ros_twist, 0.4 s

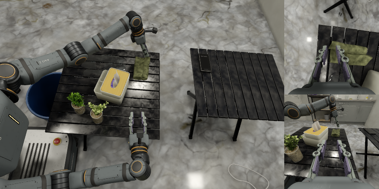R 591 117 646, -4 98 -17, 100 4 0, 34. L 645 563 559, 37 -8 -93, 7 -99 11, 27. Camera 540 -233 1470, 8 49 -87, 100 -1 8

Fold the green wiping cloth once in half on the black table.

right_twist: {linear: {x: 0.000, y: 0.001, z: -0.001}, angular: {x: 0.00, y: 0.00, z: 0.00}}
right_gripper: {position: 0.034}
left_twist: {linear: {x: 0.012, y: 0.002, z: -0.055}, angular: {x: 0.00, y: 0.00, z: 0.00}}
left_gripper: {position: 0.027}
